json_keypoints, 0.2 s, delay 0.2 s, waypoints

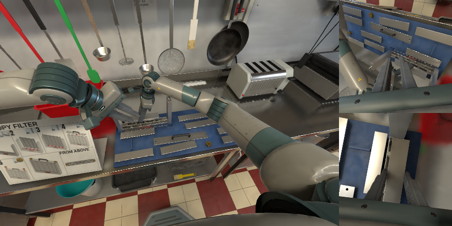R 664 51 93, -1 35 -94, 100 2 0, 41. L 479 54 315, 26 -46 -85, -27 81 -52, 20. Base. Head -12 49. Camera 134 -15 711, 64 -13 -76, -20 -98 0
{"right": {"points": [664.9, 9.4, 205.6, 632.9, 50.4, 93.1, 694.4, 51.6, 92.9]}, "left": {"points": [447.4, 108.5, 416.6, 473.7, 69.9, 304.3, 484.5, 37.8, 324.8]}, "base": [0.0, 0.0, 0.000], "head": [-0.202, 0.851]}

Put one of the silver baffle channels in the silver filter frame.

{"right": {"points": [572.1, -21.8, 232.8, 535.9, 33.4, 129.3, 587.1, 38.8, 127.1]}, "left": {"points": [444.6, 45.6, 421.2, 470.1, 0.2, 311.3, 486.2, -28.1, 333.9]}, "base": [-0.1, 0.7, 0.000], "head": [-0.199, 0.851]}
